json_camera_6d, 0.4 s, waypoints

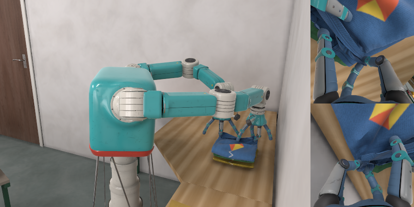R 453 161 1165, 1 95 30, -5 -30 95, 0, tips 0 -8 121, 75 0 122, 0 5 119, -76 0 122. L 311 144 1216, -1 97 25, -20 25 -95, 0, tips 0 9 121, 85 0 118, 0 -5 119, -76 0 122. Base. Camera 564, 0 -96 -28
{"right": {"position": [0.453, 0.161, 1.165], "rotation": [-0.999, 0.030, -0.045, -0.052, -0.302, 0.952], "gripper": 0.000, "thumb": [0.000, -0.008, 0.121], "index": [0.075, 0.000, 0.122], "middle": [0.000, 0.005, 0.119], "ring": [-0.076, 0.000, 0.122]}, "left": {"position": [0.311, 0.144, 1.216], "rotation": [0.980, 0.057, -0.191, -0.200, 0.247, -0.948], "gripper": 0.000, "thumb": [0.000, 0.009, 0.121], "index": [0.085, 0.000, 0.118], "middle": [0.000, -0.005, 0.119], "ring": [-0.076, 0.000, 0.122]}, "base": [0.000, 0.000, 0.000]}

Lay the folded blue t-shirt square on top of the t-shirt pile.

{"right": {"position": [0.455, 0.165, 1.171], "rotation": [-0.999, 0.039, 0.017, 0.007, -0.248, 0.969], "gripper": 0.000, "thumb": [0.000, 0.014, 0.104], "index": [0.075, 0.000, 0.122], "middle": [0.000, -0.023, 0.095], "ring": [-0.076, 0.000, 0.122]}, "left": {"position": [0.316, 0.146, 1.231], "rotation": [0.966, 0.080, -0.245, -0.253, 0.118, -0.960], "gripper": 0.000, "thumb": [0.000, -0.013, 0.105], "index": [0.085, 0.000, 0.118], "middle": [0.000, 0.022, 0.096], "ring": [-0.076, 0.000, 0.122]}, "base": [0.001, 0.000, 0.000]}
